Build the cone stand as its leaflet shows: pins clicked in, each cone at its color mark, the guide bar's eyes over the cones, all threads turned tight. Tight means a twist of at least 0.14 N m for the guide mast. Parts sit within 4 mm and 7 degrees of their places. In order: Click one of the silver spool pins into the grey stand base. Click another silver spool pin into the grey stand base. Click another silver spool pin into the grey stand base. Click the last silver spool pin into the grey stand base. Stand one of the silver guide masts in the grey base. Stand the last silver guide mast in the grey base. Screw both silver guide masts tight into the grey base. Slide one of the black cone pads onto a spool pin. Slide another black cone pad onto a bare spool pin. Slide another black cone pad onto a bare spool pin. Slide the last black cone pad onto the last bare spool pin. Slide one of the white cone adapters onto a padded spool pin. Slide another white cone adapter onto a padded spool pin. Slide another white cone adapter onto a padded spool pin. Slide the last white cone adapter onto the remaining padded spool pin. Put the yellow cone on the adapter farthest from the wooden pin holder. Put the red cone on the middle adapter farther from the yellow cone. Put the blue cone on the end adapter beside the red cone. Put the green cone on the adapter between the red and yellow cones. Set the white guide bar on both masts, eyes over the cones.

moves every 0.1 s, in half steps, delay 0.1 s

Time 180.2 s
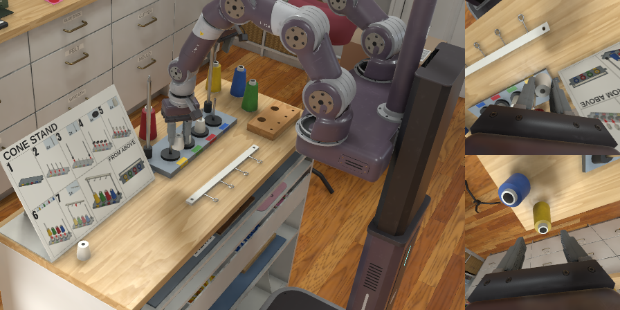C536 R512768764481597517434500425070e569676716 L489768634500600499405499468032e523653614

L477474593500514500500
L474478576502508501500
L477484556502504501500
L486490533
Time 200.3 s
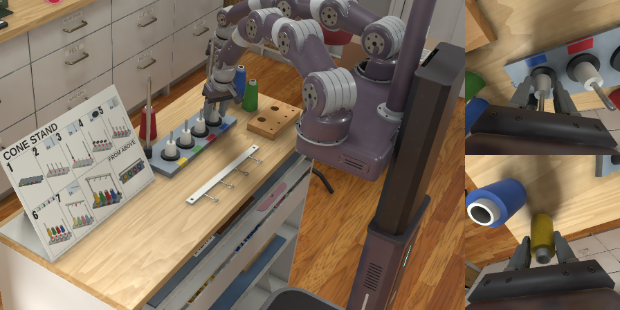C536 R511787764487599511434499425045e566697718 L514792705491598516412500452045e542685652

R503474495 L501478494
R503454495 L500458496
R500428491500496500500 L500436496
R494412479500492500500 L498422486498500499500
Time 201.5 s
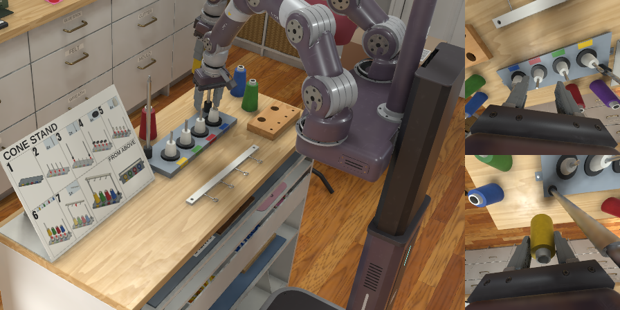C536 R498756734484598508457500410045e562667702 L506766675494599511412500452053e538656635

R462498386500476500500 L474502389493500496500
R465498385497476501500 L475502388493500496503
R468496387497478501500 L474502389493500496500
R472496384499478502500 L473502387492500498500
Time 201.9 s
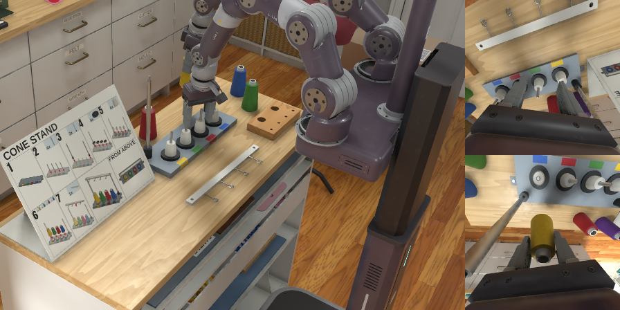C536 R490756711483598505473500404045e558665690 L500767652497600507412501452060e532651625

R477498382500476500500 L475502388492500498500
R484498383500476500500 L476502390493500496500
R487496385498476499500 L474502389493500496500
R490496384497478501500 L476502395492500498500
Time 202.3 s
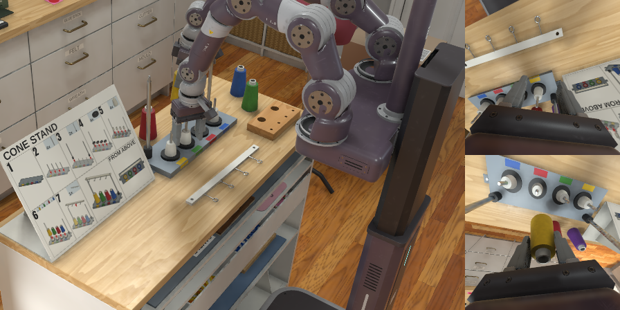C536 R485756686483598502490501401045e555664678 L494767629499600503412501452060e526649613

R491498382499478502500 L480502408
R492498389500482500500 L484500428
R494496402498488499500 L490500448
R496496420497492501500 L493500468
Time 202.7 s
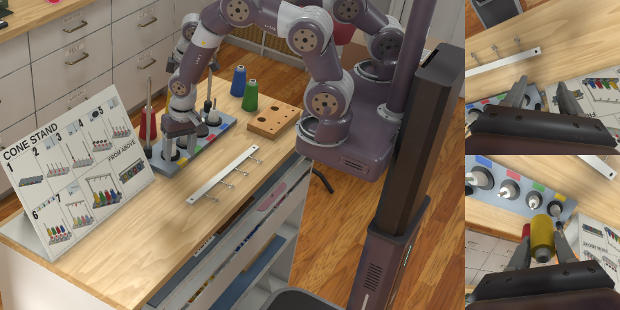C536 R482756662483599500504501400045e554664666 L490768612500600501412500452060e522649602

R498496445
R500498469
R502498487 L504498502498500499500
R504498497
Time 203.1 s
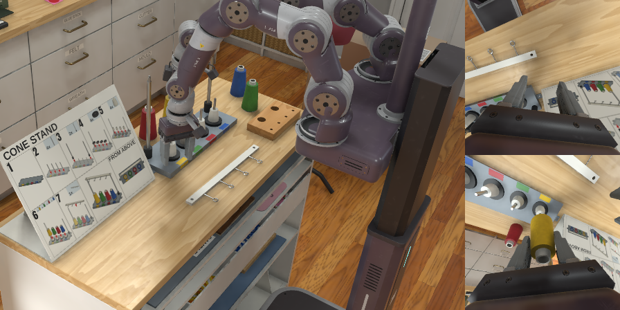C536 R482756651483598499506500400045e553666659 L489768609500600501412500452060e522649600

hold
hold
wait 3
R505498504 L504498502
R506498505 L505498504
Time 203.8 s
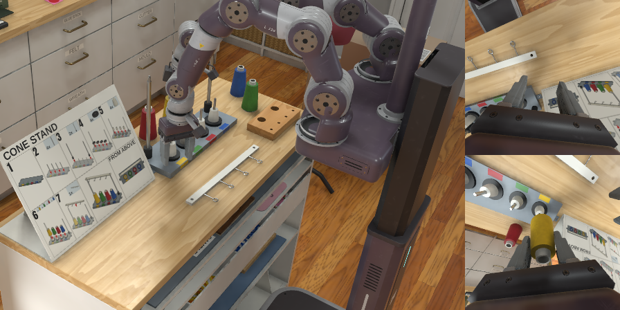C536 R482756651483598498506500400045e553666659 L489768609500600500412500452060e521649600

hold
R504498502
hold
hold
R504510502
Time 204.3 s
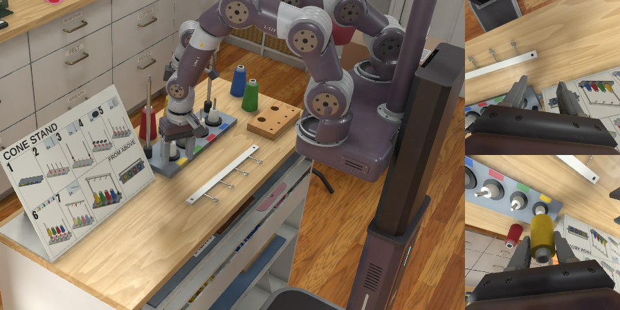C536 R482756652483598498506500400045e553666659 L489768609500600500412500452060e522649600

R505524504
R505544504
R504558502
R504568502
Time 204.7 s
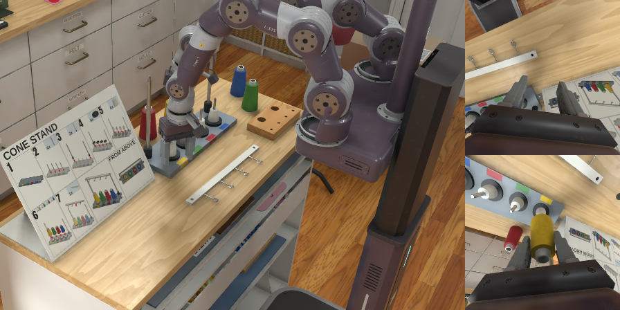C536 R482761652483598498506500400045e552669659 L489768609500600500412500452060e521649600

R502570501
R503560499
R503544499
R504528500
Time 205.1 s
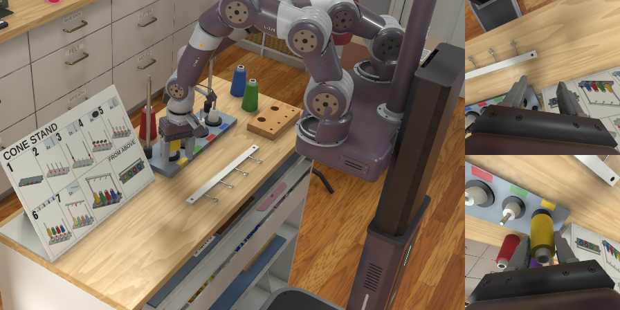C536 R482776652483599498506500400045e550680659 L489768609500600500412500452060e521649600

R504516502
hold
hold
hold
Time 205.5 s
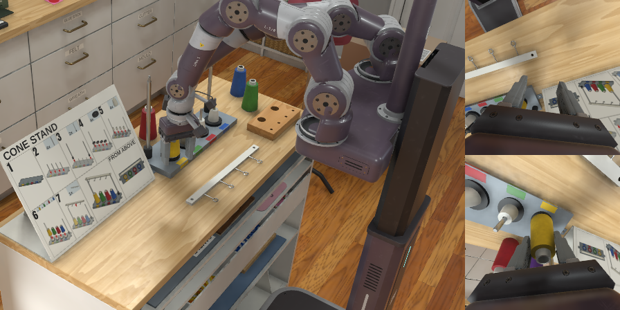C536 R482780652482598499506500400045e549683659 L489768609500600500412500452060e522649600

R504500502500500500511
hold
hold
R503498499
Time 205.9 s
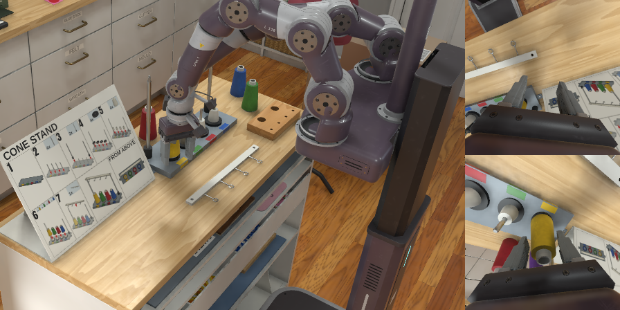C536 R482780653482598499506500400056e549683659 L489768609500600500412500452060e521650600

R503494499
R503482499
R504464502
R504444502
R505436503
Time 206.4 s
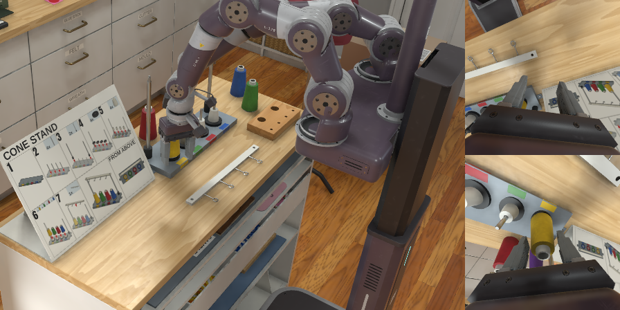C536 R482777652482598499506500400056e549680659 L489768609500600500412500452060e521649600

R514444509
R524458523 L504496502
R545474544499502497500 L506496514
R563484562 L507494530
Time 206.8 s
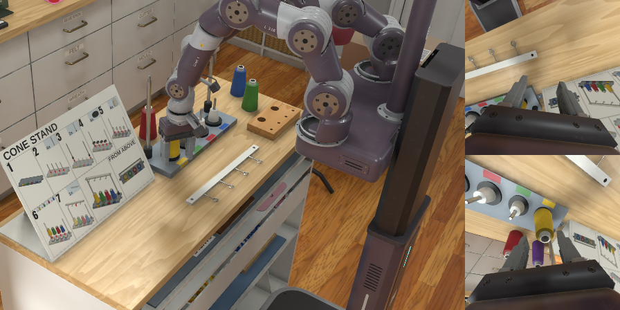C536 R484766655482598499506500400056e552670661 L489768609500600500412500452060e522649600

R577492575500504496500 L510490554502498501500
R582498582501504494503 L512488571505496504500
R585502586501506494500 L513486587506492505500
R585504586501506494505 L514486600509490504504
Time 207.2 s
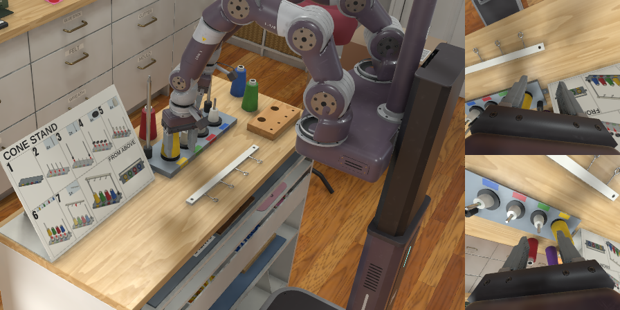C536 R498764669484599498504499400058e558659669 L491767619499600501413500451060e524649606

R582504587502504492500 L508484606511490505500
R578504591502504492504 L499484606511490505504
R571504597501506494500 L487482605511490505500
R565506600501506494504 L476484604510488507504
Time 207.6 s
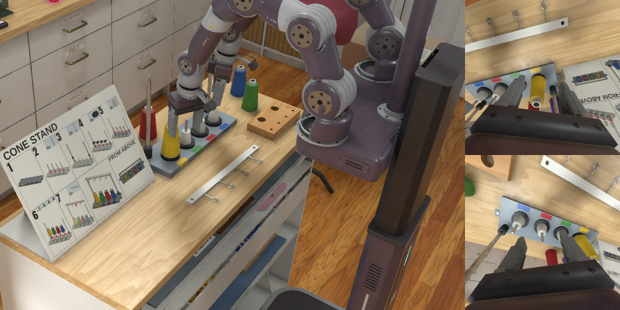C536 R515765688489599499500499400067e565653679 L492764641495600507417499445068e528649616

R556506605502506492500 L463482600510488507500
R547506610502506492500 L451482596510490507500
R537504611501506494500 L438484586510490507500
R533504614501506494500 L428486579512490508500
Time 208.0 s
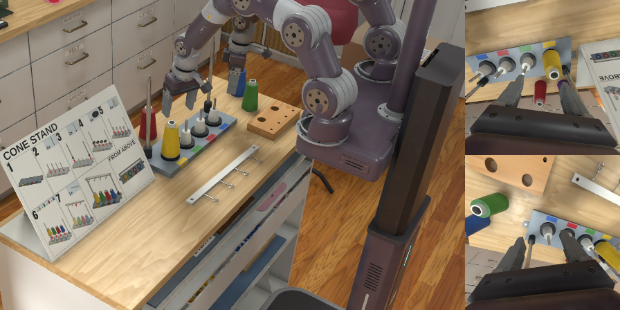C536 R526766709493600499496499400071e569653692 L484761662490599512421499438072e527653625

R525504617503506495500 L424494574512490508500
R521504617503506495500 L427506567509490509500
R517504615503506495500 L442524552505492507500
R518504613503504495500 L458536535505496504500
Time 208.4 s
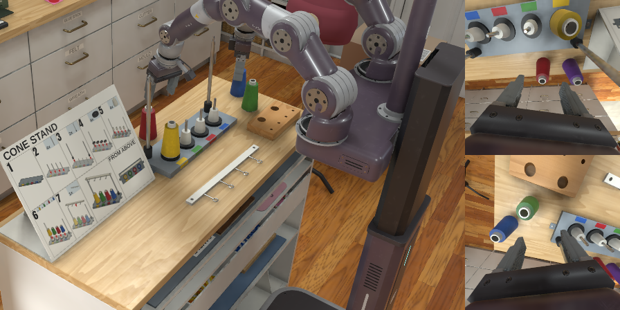C536 R531767733496600499492499400071e572658706 L469760678484597517426500433072e522665631

R516504604502504496500 L477536520
R513502587502502496500 L490526506503498504500
R511500563 L499514497
R509500540 L500504496502500501500
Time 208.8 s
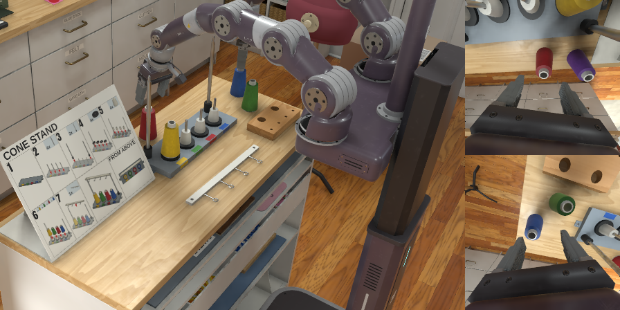C536 R534768755500600499489499401071e574667717 L463767684482597518428500431072e519675634

R505498518
R500498504
hold
hold
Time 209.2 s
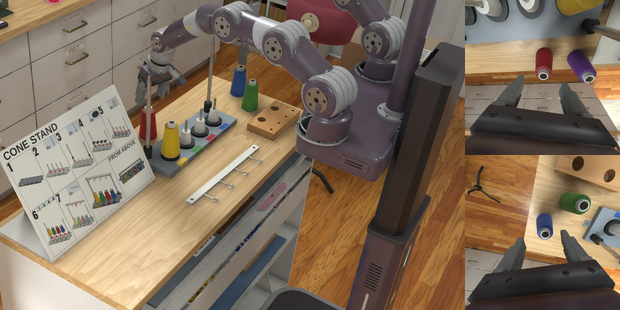C536 R535768760500600500489500401071e575670720 L463768684482597519428500431072e519676634

hold
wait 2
L502498496
R501498494 L501498494
hold
